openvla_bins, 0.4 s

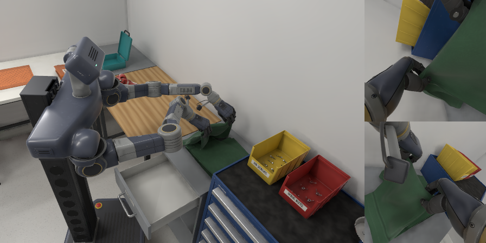R 114 58 1350, 11 70 71, 97 7 -21, 3, tips 19 45 121, 27 64 126, 5 62 125, -13 58 122, -27 57 109. L 266 0 1439, 36 58 73, -63 -43 65, 0, tips 23 -46 121, 22 -63 127, 4 -59 125, -12 -54 121, -27 -55 109. Base. Camera 1857, 8 -77 -63

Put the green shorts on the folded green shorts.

139 154 124 126 128 125 0 128 128 128 128 128 128 128 128 128 128 128 128 128 128 128 139 154 124 126 132 125 0 128 128 128 128 128 128 128 128 128 128 128 128 128 128 128 128 128 128
